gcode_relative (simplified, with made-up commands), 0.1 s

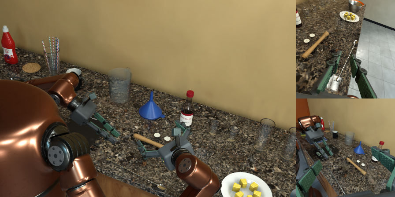R 278 -444 298, 68 67 -29, 73 -61 31, 138. L 337 -235 148, 10 -81 -58, -99 -12 0, 30. Camera -627 -764 1166, 74 30 -60, 41 -91 6

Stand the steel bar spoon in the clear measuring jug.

T2 G91 G1 X-2.5 Y-11.0 Z-16.4 A0.9 B0.0 C-2.7 S29.6
